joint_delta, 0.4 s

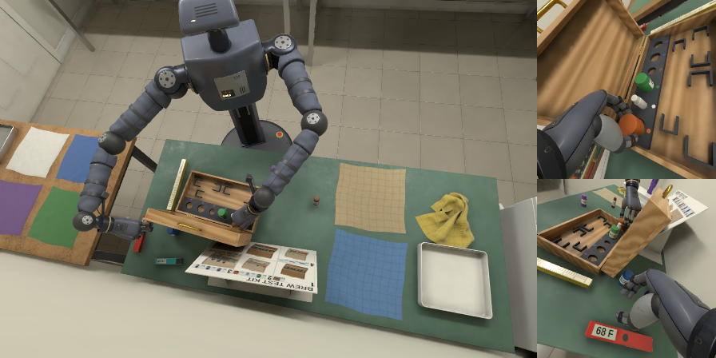R joints 64 63 -54 50 112 -93 -71, 519 -502 888, -18 11 -98, 51 86 0, 28, tips 15 25 124, 24 69 125, 7 68 125, -10 40 66, -21 39 60. L joints 87 7 -100 62 112 -46 -33, 601 -94 862, 0 0 -100, -20 98 0, 35, tips 15 -20 124, 24 -70 125, 6 -70 125, -10 -43 56, -22 -42 51. Torso joints 634. Base. Camera 887 46 1960, -36 0 -93, 24 97 -10

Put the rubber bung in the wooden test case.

R500500500500500500500501t500500500i500500500m500500500r500500500l500500500 L493499500498497503498485t500488498i499507499m500506498r500500500l500500500 B500500500
